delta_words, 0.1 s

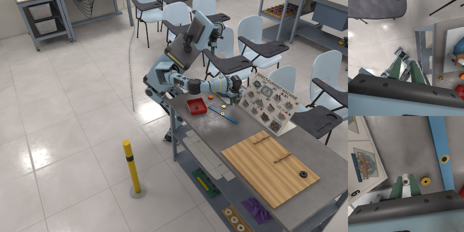R 403 1345 1604, 0 100 -1, -85 -1 -52, 19. L 297 1211 2162, 0 100 -1, 13 -1 -99, 25. Base. Camera 1395, -3 67 74, 100 4 0

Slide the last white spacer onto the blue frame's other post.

R right 14 up 39 away 24 tipaway 0 close 10 L right 0 B500500500
